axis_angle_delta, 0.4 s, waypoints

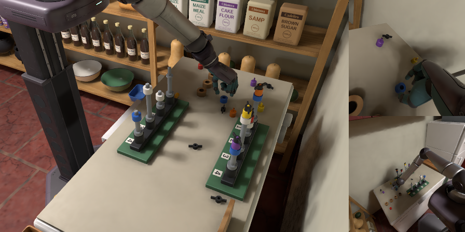R 593 213 54, 3 1 -100, 97 23 3, 23, tips 15 20 124, 15 73 126, 7 43 74, -10 40 66, -21 39 59. Base. Camera 870 -681 739, -36 66 -66, 88 48 0

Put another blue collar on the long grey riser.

position: 0.1 -0.2 -1.6; thumb: 0.0 0.0 0.0; index: 0.0 0.1 0.0; middle: 0.0 0.0 0.0; ring: 0.0 0.0 0.0; little: 0.0 0.0 0.0
base: 0.0 0.0 0.0
